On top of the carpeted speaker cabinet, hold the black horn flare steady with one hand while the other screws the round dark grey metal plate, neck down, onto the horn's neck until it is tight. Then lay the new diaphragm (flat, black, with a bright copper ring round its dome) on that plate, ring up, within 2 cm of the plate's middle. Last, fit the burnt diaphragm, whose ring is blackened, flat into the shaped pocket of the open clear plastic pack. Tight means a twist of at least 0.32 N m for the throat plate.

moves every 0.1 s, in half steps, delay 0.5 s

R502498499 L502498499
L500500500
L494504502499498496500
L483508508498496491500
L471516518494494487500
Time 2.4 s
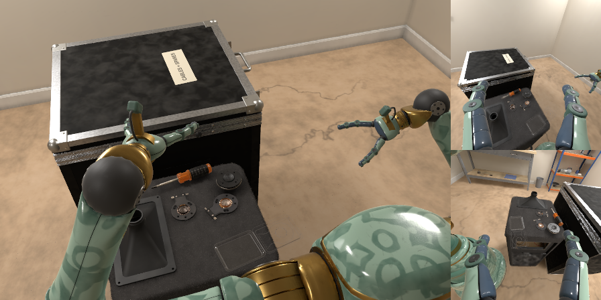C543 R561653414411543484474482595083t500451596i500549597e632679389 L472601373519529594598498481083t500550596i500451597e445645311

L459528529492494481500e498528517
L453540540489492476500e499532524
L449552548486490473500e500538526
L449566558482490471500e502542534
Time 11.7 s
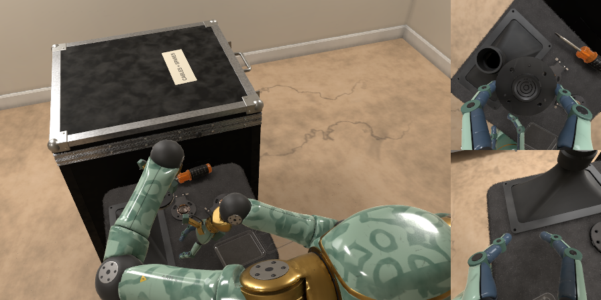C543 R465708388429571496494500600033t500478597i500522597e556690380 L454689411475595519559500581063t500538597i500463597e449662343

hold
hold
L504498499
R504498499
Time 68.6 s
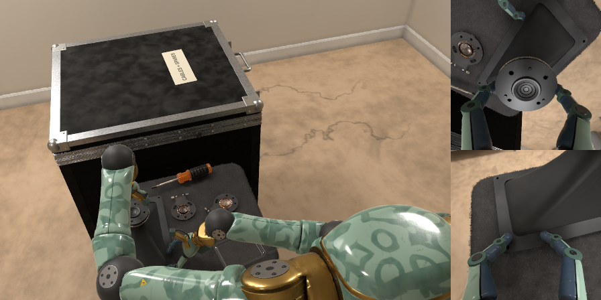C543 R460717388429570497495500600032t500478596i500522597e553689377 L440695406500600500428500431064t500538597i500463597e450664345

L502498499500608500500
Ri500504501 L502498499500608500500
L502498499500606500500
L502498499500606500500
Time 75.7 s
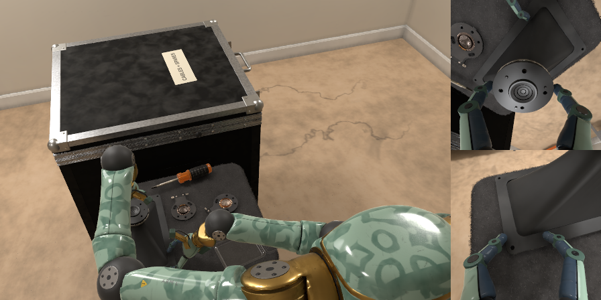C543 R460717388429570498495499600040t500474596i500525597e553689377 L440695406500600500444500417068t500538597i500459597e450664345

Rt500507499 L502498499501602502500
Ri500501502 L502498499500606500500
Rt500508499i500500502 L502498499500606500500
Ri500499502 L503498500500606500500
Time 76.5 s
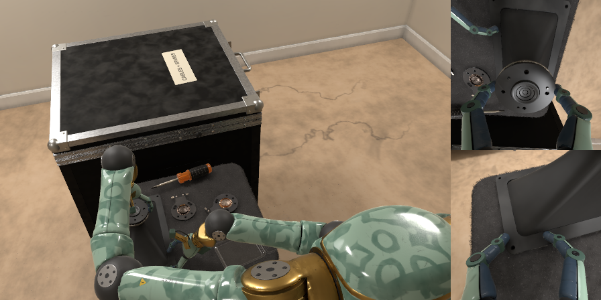C543 R460717388429570497495499600039t500475597i500525597e553689377 L440695406500600500400500492063t500537597i500463597e449662344

Rt500511498i500496501 L504500499500608500500
Ri500495501 L505500496500608500500
Rt500512497 L505500496500606500500
Ri500494501 L506498498500606500500
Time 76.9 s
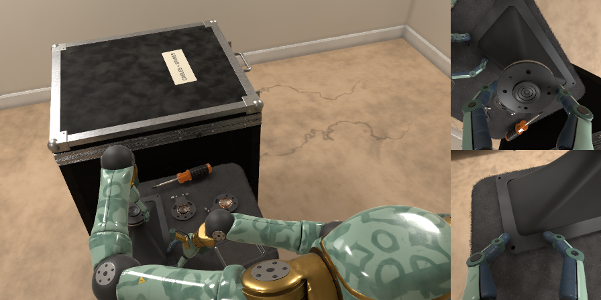C543 R460717388429570497495499600039t500475597i500525597e553689377 L440695406500600500417500556063t500539597i500465597e449661344

Rt500513497i500493501 L506498498500608500500i500523497
L505500496500608500500
Rt500514497i500492501 L506500495500606500500
Rt500515497 L506500495500606500500
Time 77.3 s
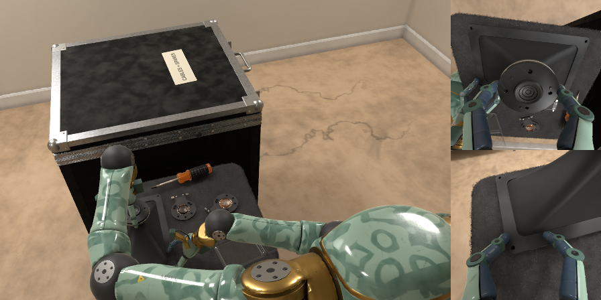C543 R460717388429570497496499600039t500475597i500525597e553689377 L440695406500600500490500600064t500540596i500466597e448660344

Ri500491501 L506500495500608500500
R504510502t500516496i500491500 L505500493500608500500t500476498i500526497
Rt500499500 L505498493500606500500t500479499i500529497
Rt500491502 L505498496500606500500
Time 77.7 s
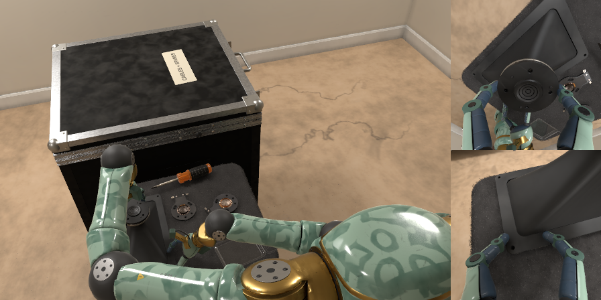C543 R460717388429570497495499600039t500475597i500525597e553689377 L440695406500600500555500583064t500540596i500465597e448659344

Rt500489503 L503498498500606500500
Rt500492502i500497501 L503498498498606501500
R503510498i500498501 L500498497498606501500
Rt500496501 L500498497500606500500
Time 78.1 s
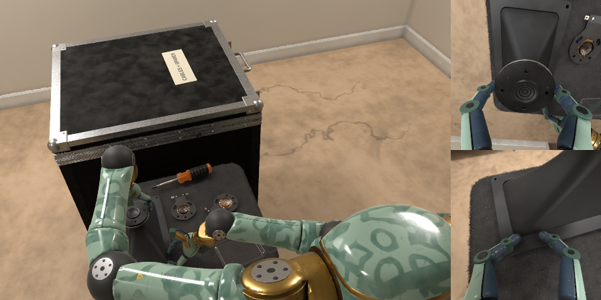C543 R460717388429570498496499600019t500490593i500520597e553689377 L440695406500600501598500520063t500537597i500462597e448658343

Rt500495501i500499501 L500498497500606500500
L500498500500600500500
Rt500495501i500500501 L500498500500564500500
Rt500495501
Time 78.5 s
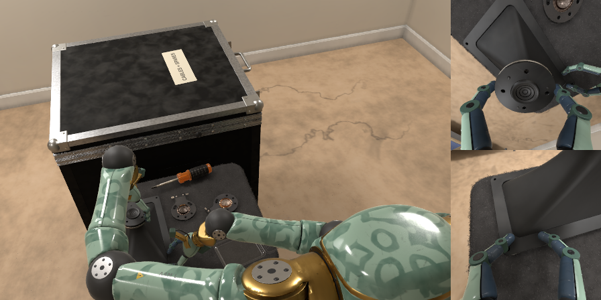C543 R460717388429570497495499600027t500481596i500519597e553689377 L441695406500600500584500446063t500537597i500463597e448657343

Rt500494501
Ri500501500
L502498499500500500500
Rt500493501i500502500
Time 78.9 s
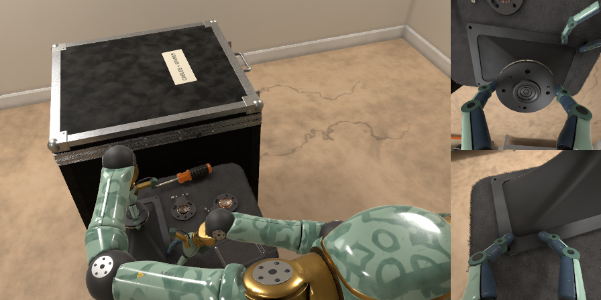C543 R460717388429570497495499600029t500480596i500520597e553689377 L441695406500600500527499404063t500538597i500464597e448657343

hold
Rt500492501i500502501
Ri500503501 L502498499500500500500
hold
Rt500491501i500504501
hold
Rt500491502 Lt500480499i500526498
Rt500490502i500505502 L502498499501498502500t500490500i500513500
L500498500501494502500t500501500i500499500
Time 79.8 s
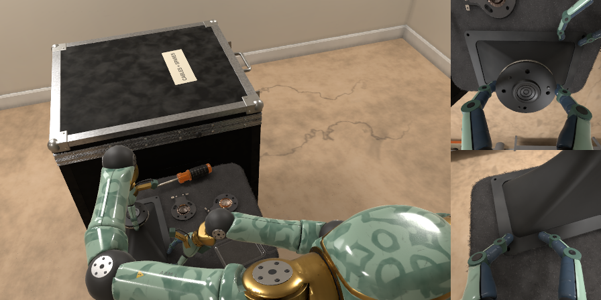C543 R460717388429570497495500600029t500480596i500520596e553689377 L441695406500600499522499403063t500538597i500464597e447657343

Ri500506502 L498498501503480500500t500502500i500498500
Rt500489501 L498498501503462500500t500504500i500496500
Ri500507501 L500498500500434500500t500503500i500496500
L502498499500406500500
Rt500488501i500508501 L502498499500390500500
L500498497500384500500
Ri500509501 L502498499500382500500i500499500
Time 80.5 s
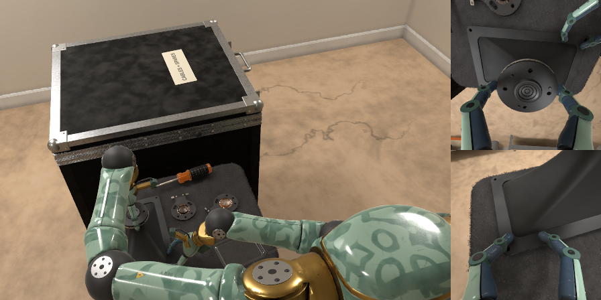C543 R460717388429570497495500600029t500479596i500520597e553689377 L440695406500600501536501407069t500542596i500462597e447657343

Rt500487501 L502498499500382500500
Ri500510501 L502498499500382500500
L502498499500382500500t500499500
Ri500510501 L502498499500384500500
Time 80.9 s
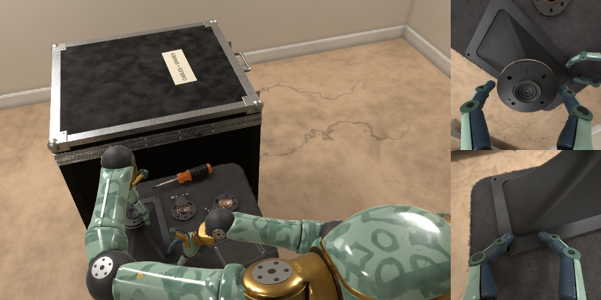C543 R460717388429570497495500600029t500479596i500520596e553689377 L440695406500600500585500448074t500544596i500459597e448657343

L503498498500384500500
Ri500510501 L503498498500382500500
L502498499498382501500
L502498499498382501500
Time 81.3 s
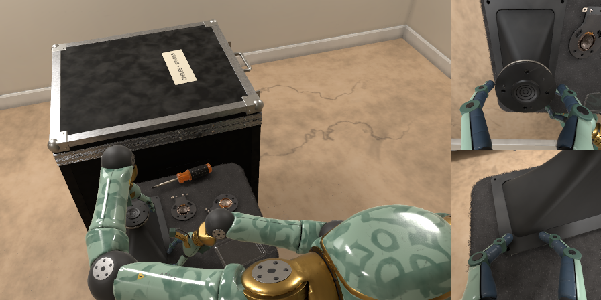C543 R460717388429570497495500600030t500479596i500520596e553689377 L440695406500600500591500541075t500544596i500458597e448658344

Rt500486501 L502498499500382500500
L502498499501384502500
Ri500509502 L502498499501384502500
L503498498500382500500
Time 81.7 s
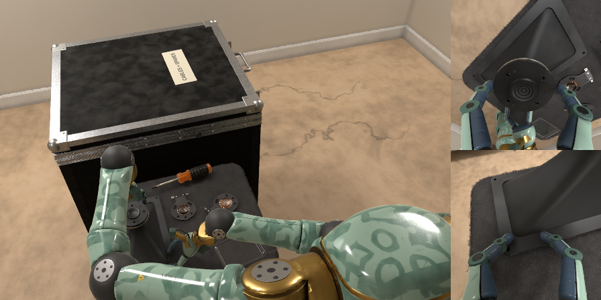C543 R460717388429570497495500600031t500479596i500522596e553689377 L440695406500600499528500596074t500543596i500458597e448660344

L503498498500382500500
L502498499500382500500
L502498499500382500500
L502500499500382500500
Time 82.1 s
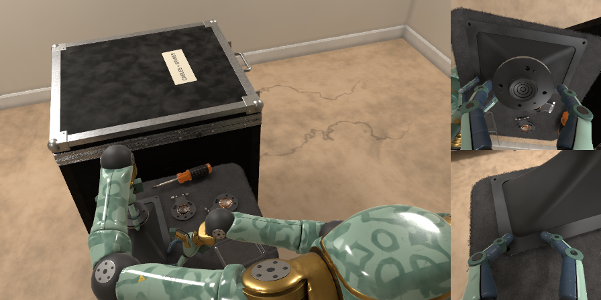C543 R460717388429570497495500600032t500479596i500522596e553689377 L440695406500600500446500584075t500543596i500457597e449661344

L502498499500384500500
L502498499500384500500
L503498498500384500500
L503498498500412500500
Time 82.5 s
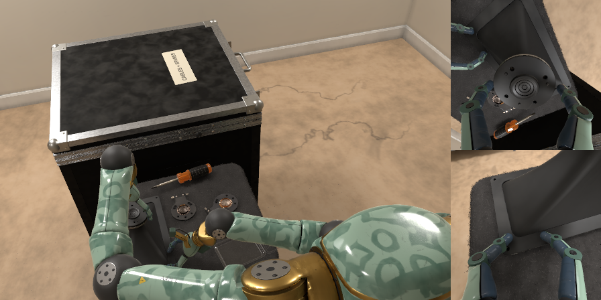C543 R460717388429570497496500600032t500479596i500522597e553689377 L440695406500600500401500513075t500543596i500457597e449662344

L502498499500458500500
hold
hold
Lt500495500i500504500
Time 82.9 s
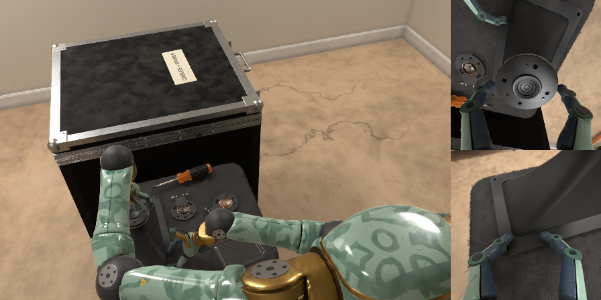C543 R460717388429570497496499600032t500479596i500522597e553689377 L440695406500600500418500442075t500543596i500457597e450663344

Rt500486500
Ri500509501 Li500504500
Lt500502500i500504500
Rt500494500 Lt500502500i500504500
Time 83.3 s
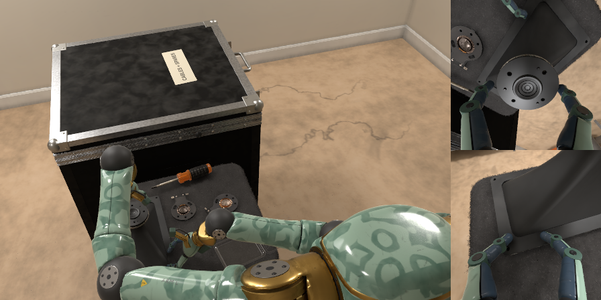C543 R460717388429570497496499600032t500479596i500522597e553689377 L440695406501600500439500421074t500543596i500457597e450664345

Rt500506501i500506502 Li500504500
Rt500511500 Lt500491501i500512501
Rt500511500 Lt500476500i500532496
Ri500505502 Lt500464494i500548483
Rt500509499 Lt500463492i500550479
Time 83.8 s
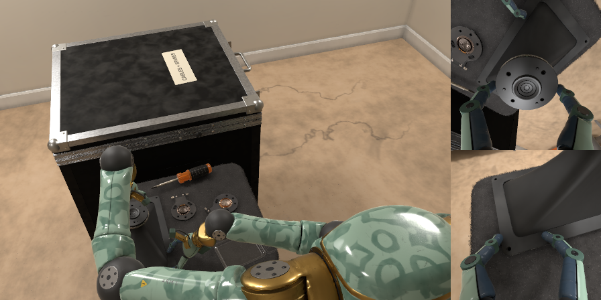C543 R460717388429570497495499600047t500466596i500524596e553689377 L440695406501600500438501421068t500541596i500462597e450664345

Rt500510499i500504502 L502498499500508500500t500462491i500550478
Rt500512498i500503502 L503498500500544500500
Rt500513498 L503498500501582502500
Rt500514498i500502502 L503498500501600502500i500551477
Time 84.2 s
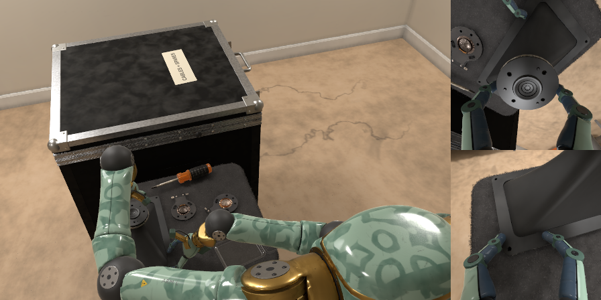C543 R460717388429570497495499600043t500471597i500524597e553689377 L440695406501600500438500421063t500538597i500465597e450664345

Rt500515498i500501502 L503498498500602500500i500550478
Ri500500502 L502498499500602500500
Rt500516497i500499502 L502498499500604500500
Rt500517497i500498502 L500498497500604500500
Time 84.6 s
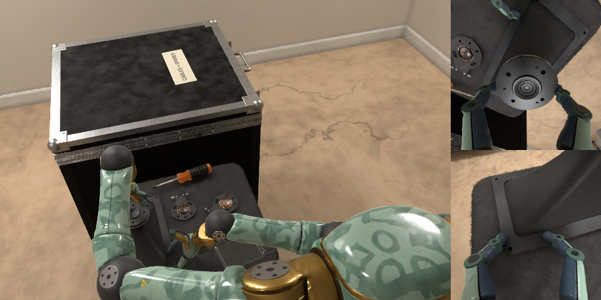C543 R460717388429570497495499600042t500471597i500525597e553689377 L440695406501600500423500436062t500537597i500464597e450664345

Rt500517496i500497501 L500498497500602500500
Rt500508498i500497501 L502498499498602501500
Rt500494502 L502498499500604500500
Rt500490503i500498501 L502498499500604500500
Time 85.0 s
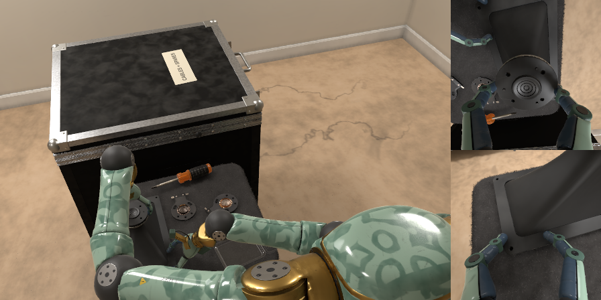C543 R460717388429570497495499600042t500473597i500526597e553689377 L440695406501600500401501516062t500537597i500464597e449662344

Rt500491502i500497500 L502498499501602502500t500466492
L500498500501602502500
Rt500496500 L500498500500602500500
Rt500495500i500496500 L500498500500602500500
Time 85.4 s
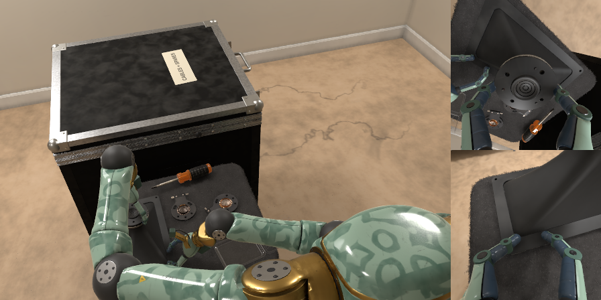C543 R460717388429570498495499600024t500488594i500524597e553689377 L440695406501600499431501573062t500536597i500463597e449661344

Rt500495501 L500498500500604500500
Rt500495501i500495500 L500498500500604500500
L498498501500602500500
Ri500494500 L500498503501602502500
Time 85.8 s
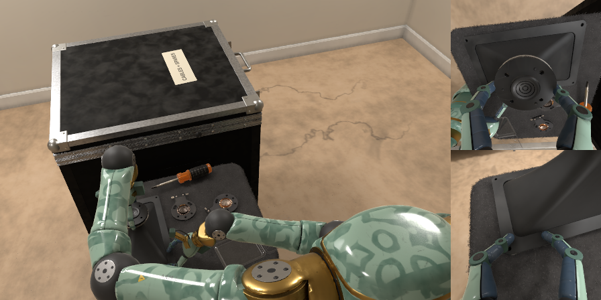C543 R460717388429570498495499600032t500481596i500524597e553689377 L440696406500600499500501600062t500536597i500463597e448660344

Rt500496501 L501498502501604502500
L501498502500604500500
Ri500493500 L501498502500600500500i500552477
L502498503502588499500
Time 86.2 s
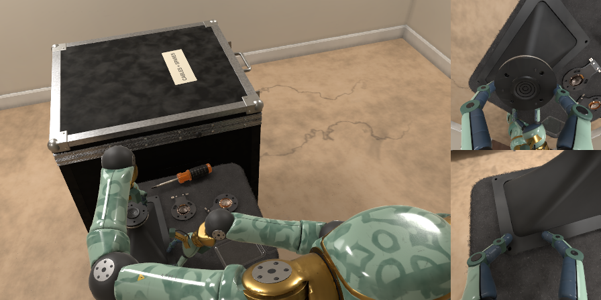C543 R460717388429570497495499600034t500478596i500524597e553689377 L440696405500600499575501567062t500536596i500463597e448659344

Ri500493500 L502498503502574499500
Rt500496501i500493500 L502498503500560500500
L504498502501552502500
L504498502500546500500
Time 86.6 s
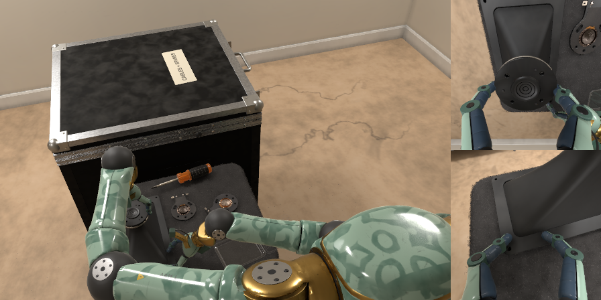C543 R460717388429570497495499600035t500478596i500524597e553689377 L440696405499600499600501498062t500537596i500463597e448658343

Rt500497501 L503498500500542500500
L503498500502538499500
L502498499502534499500
L502498499500520500500
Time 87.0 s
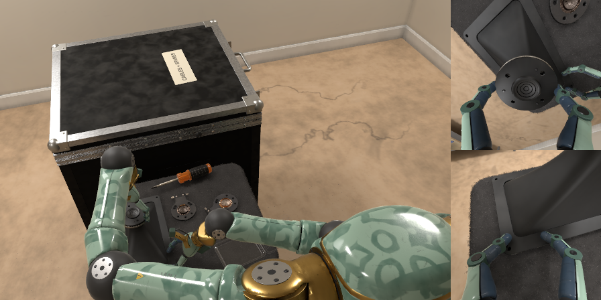C543 R460717388429570497496499600034t500478596i500522597e553689377 L440696406500600500590500457062t500537596i500464597e448657343

hold
Rt500498501 L502498499500504500500
hold
Ri500495500
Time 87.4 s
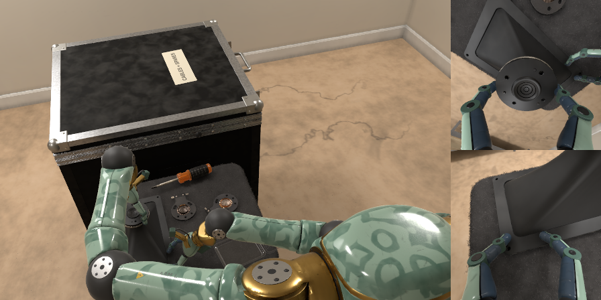C543 R460717388429570497496500600033t500477597i500521597e553689377 L440696406500600500575500433062t500537596i500464597e448657343

L502498499500506500500
Rt500498500 L502498499500516500500
Ri500495499 L502498499500524500500
L502498499500520500500
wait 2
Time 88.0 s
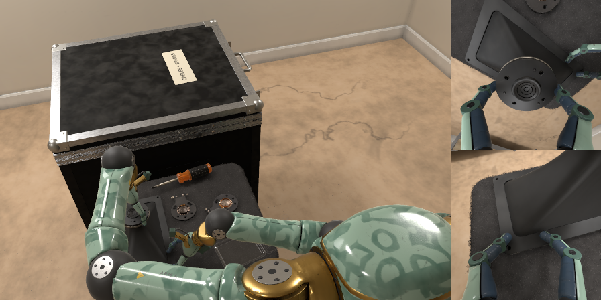C543 R460717388429570497495500600033t500478597i500522597e553689377 L440696406500600500571500430062t500537596i500464597e448657343

L500498497500514500500
Ri500496500 L500498497500524500500
L502498499500520500500
Lt500464492i500550479
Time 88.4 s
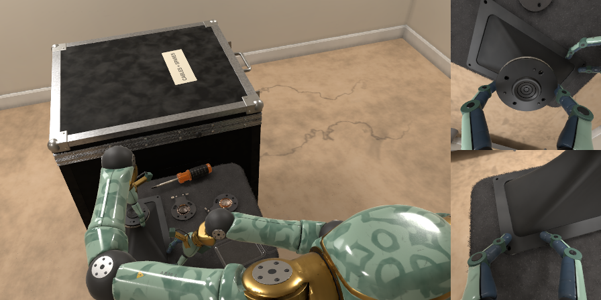C543 R460717388429570497496500600033t500478596i500522597e553689377 L440696406500600500564500423062t500537596i500464597e448657343

L502498499500506500500
Ri500497500
Ri500497501 Lt500466494i500549481
Ri500498501 Lt500471497i500543489
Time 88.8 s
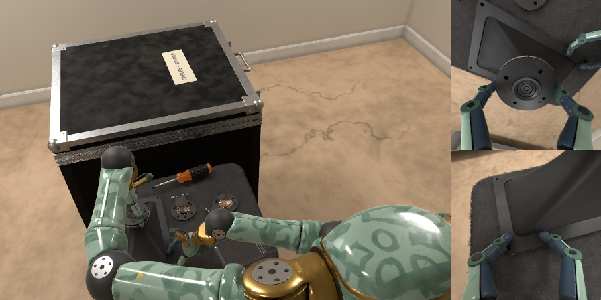C543 R460717388429570497496500600032t500478596i500521596e553689377 L440696406500600500557500418062t500538596i500464597e448657343

Lt500486502i500526500
Lt500501503i500501504
Lt500509501i500490501
Ri500499501 Lt500510499i500488499
Li500489497
Li500493498
Ri500500501
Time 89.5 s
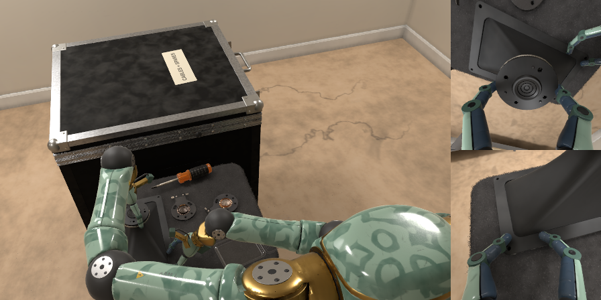C543 R460717388429570497496500600032t500478596i500520597e553689377 L440696406500600501555501417065t500540597i500464598e448657343

R506508498 L504494499t500497500i500505500
R516490498 L504476499t500487495i500512496
R533468500i500501501 L511460501503500500500
R557452501t500501500i500501500 L539468510507498502500t500489492i500511491
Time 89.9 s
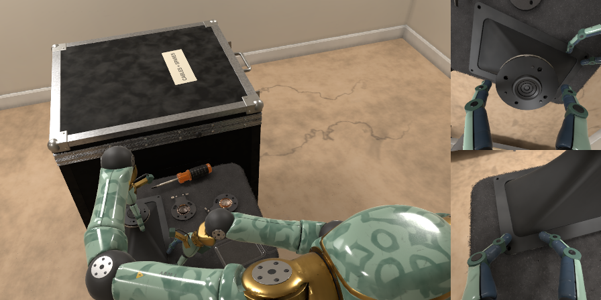C543 R460717388429570497496500600032t500478596i500520597e553689377 L440696406500600500554500416083t500549597i500453597e448657343

R578452502 L568490518512496503500t500493493i500511490
R591458509499504498500 L584510526515496503500i500505494
R598462517499508498500 L588522528515496503500t500496496i500504496
R599468526499516498500e576516522 L591526528515496503500t500497497i500501498
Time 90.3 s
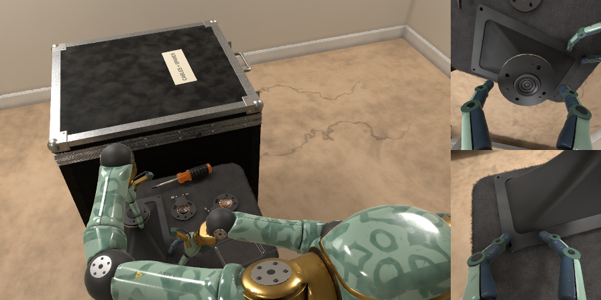C543 R463714388429571497496500600034t500476597i500521597e555690379 L440692406500600501554501416066t500539594i500462595e447656343

R597474536500526497500e573512519 L591526528515496503500i500502498
R596480541499530496500 L591528528515496503500t500498499
R596482544499530496500 L591528528515494503500
R596480544499530496500 L588526528515496503500
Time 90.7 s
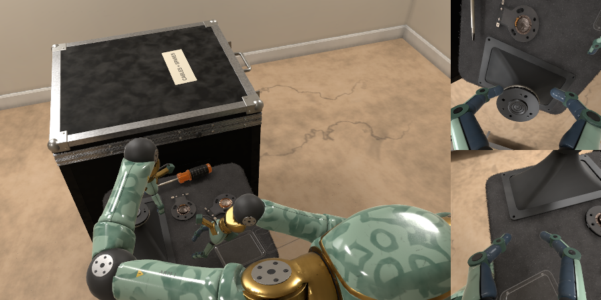C543 R481705391430571499499500600033t500477597i500521597e570696383 L456693412497599511556510418050t500532587i500471587e448658345

R596480544499530496500 L581524525515496503500t500499500
R593480544499530496500 L563528519511496501500
R593482544498530497500 L543528512506498501500
R595482543498530497500e567488504 L522518505503500500500
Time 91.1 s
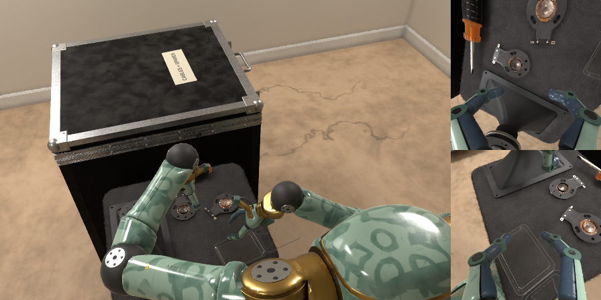C543 R501700400433573512519501598033t500477597i500522597e586698386 L475699418494598521559521422045t500529585i500473585e452664352

R596480544499530496500e567484504
R590480543499530496500e561482500
R585484540499528496500
R573486534500522497500 L500500497
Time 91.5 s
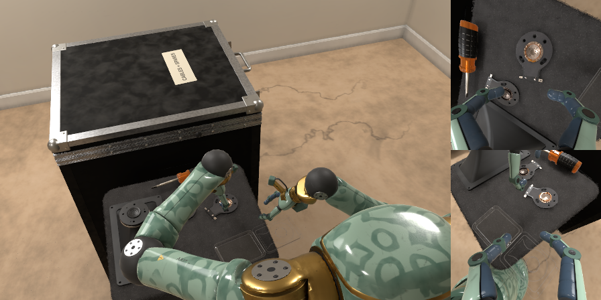C543 R521696410439575526540501592033t500477597i500522597e599698386 L489705423492595529560528425045t500528585i500473585e458669358

R555488525500516497500
R530492512499510498500
R510498503500504500500
hold
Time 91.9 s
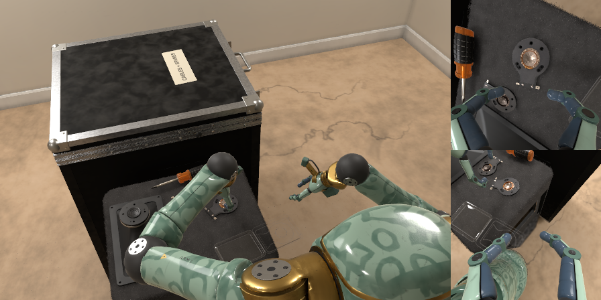C543 R539693418447577536557501582033t500477597i500522597e610696386 L490706423493595530560528425044t500528585i500473585e458669358

hold
hold
hold
hold
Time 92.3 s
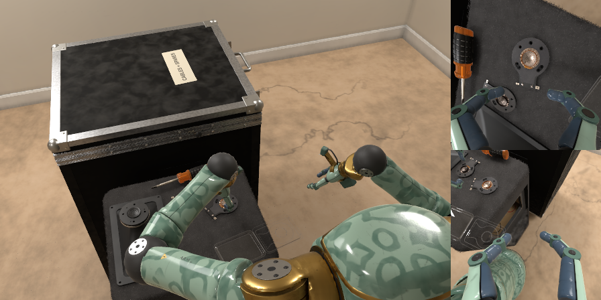C543 R548691423452577541565500576033t500477597i500522597e618693385 L490706423492595529560528425044t500528585i500473585e458669358

R499500498 L499498498
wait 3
L499508498493500498500
L494518499485500497500
L491526502476500496500
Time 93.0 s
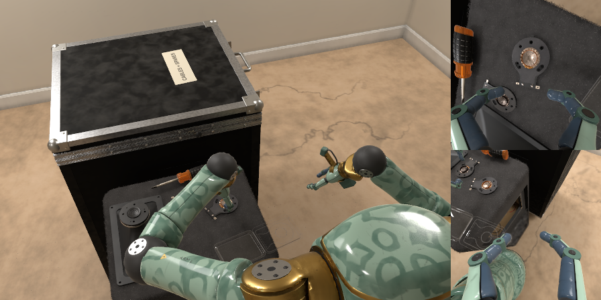C543 R548692423452577541565500576033t500477597i500522597e617693385 L489706423492595529560528425044t500528585i500473585e458669358

L488532501472500494500
L488530501471500492500
L491526502475500494500
L496524501485500497500
L497524500493500498500
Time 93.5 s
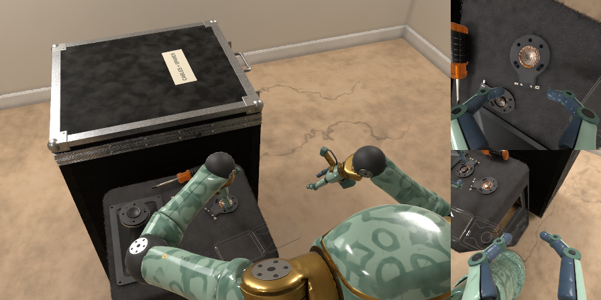C543 R548692423452577541565500576033t500477597i500522597e617693385 L488709423494597522560521423044t500528585i500473585e460670360

L498524497496500498500
L500524497
L502514499
hold
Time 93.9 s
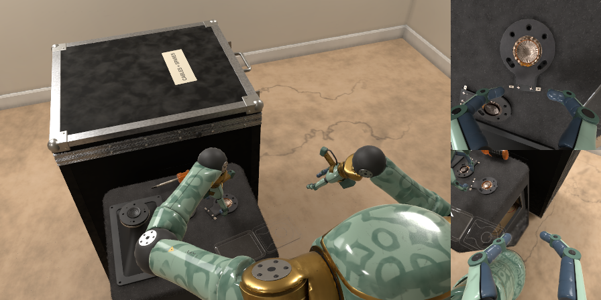C543 R548692423452577541565500576033t500477597i500522597e617693385 L486714424499600504561504421044t500528585i500473585e463671363

hold
L500478497503500500500
L502454499507500502500i500499501
L508436497523500507500
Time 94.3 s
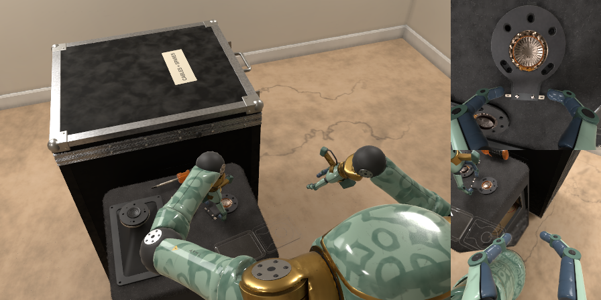C543 R548692423452577541565500576033t500477597i500522597e617693385 L486720424500600500561500421044t500528585i500473585e464672364

L512434493539500510500
L514452492539500510500
L512476496531500506500
L509492498518500504500
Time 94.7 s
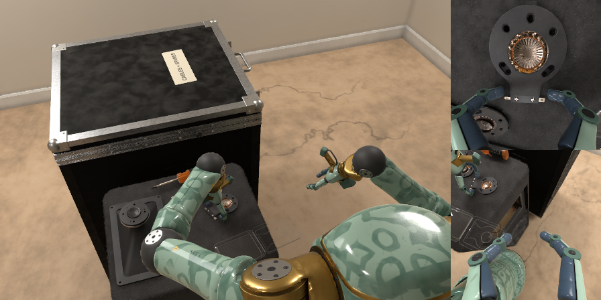C543 R548692423452577541565500576033t500477597i500522597e617693385 L486719424500600501561501421044t500528585i500473585e464672364

hold
hold
hold
L497506500492500499500
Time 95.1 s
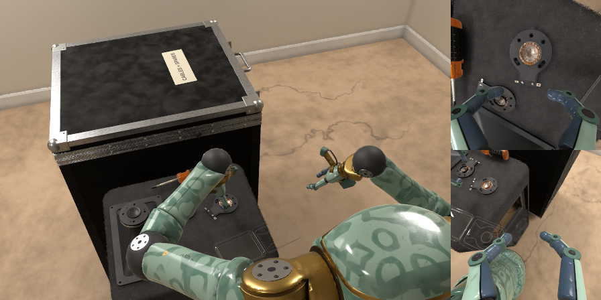C543 R548692423452577541565500576033t500477597i500522597e617693385 L488707423494597523560522423045t500528585i500472585e459669359

L496516501482500496500
L492524503475502494500
L492528503471502492500
L494528502471500492500
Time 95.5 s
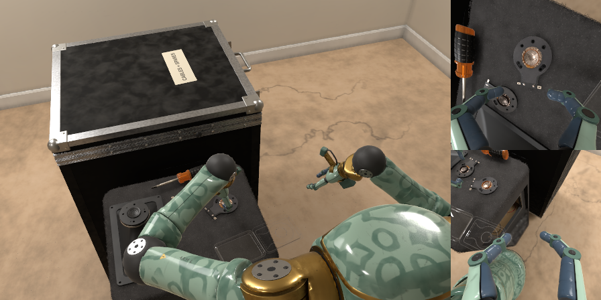C543 R548692423452577541565500576033t500477597i500522597e617693385 L489706424492595530560529425045t500528585i500472585e458669357

L496526501475500494500
L497522500483500495500
L497522500490500497500
L499524498
